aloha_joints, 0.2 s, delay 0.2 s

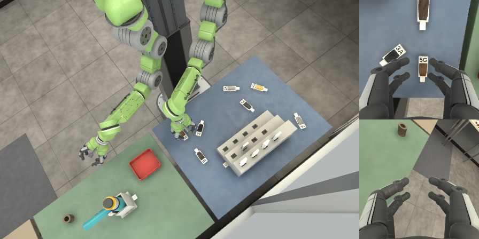R joints 66 -21 39 89 136 76 -118, 200 -684 109, -5 -74 -67, -82 -35 45, 40, tips 18 -28 146, 18 28 146, -18 28 146, -18 -29 147. L joints -60 13 39 49 133 119 -73, 363 -236 62, 13 0 -99, -2 -100 0, 40, tips 18 28 146, 18 -28 146, -18 -28 147, -18 28 147. Torso joints 744. Base. Camera 743 -358 1257, -35 11 -93, 59 80 -13
[-1.046, 0.225, 0.684, 0.847, 2.320, 2.085, -1.266, 0.32, 0.018, 0.028, 0.146, 0.018, -0.028, 0.146, -0.018, -0.028, 0.147, -0.018, 0.028, 0.147, 1.153, -0.372, 0.680, 1.555, 2.371, 1.319, -2.065, 0.32, 0.018, -0.028, 0.146, 0.018, 0.028, 0.146, -0.018, 0.028, 0.146, -0.018, -0.029, 0.147, 0.744, 0.000, 0.000, 0.000]

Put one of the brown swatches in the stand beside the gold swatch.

[-1.025, 0.324, 0.592, 0.765, 2.440, 2.060, -1.256, 0.32, 0.018, 0.029, 0.146, 0.018, -0.028, 0.146, -0.018, -0.029, 0.147, -0.018, 0.028, 0.146, 1.154, -0.374, 0.681, 1.557, 2.372, 1.319, -2.065, 0.32, 0.019, -0.027, 0.146, 0.018, 0.027, 0.146, -0.018, 0.028, 0.146, -0.018, -0.029, 0.147, 0.744, 0.000, 0.000, 0.000]
